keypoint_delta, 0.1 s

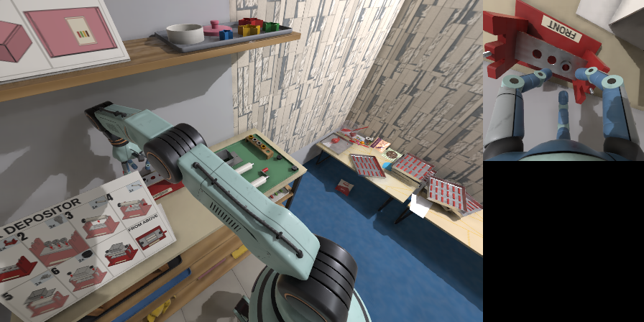R -420 554 475, 0 100 0, -89 0 -45, 43, tips 0 -29 147, 26 15 146, -26 15 147. Base. Camera 1543, 0 73 69, 100 0 0

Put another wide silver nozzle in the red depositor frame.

R529485488491502512482498511t500500500i500500500m499501500 B500500500
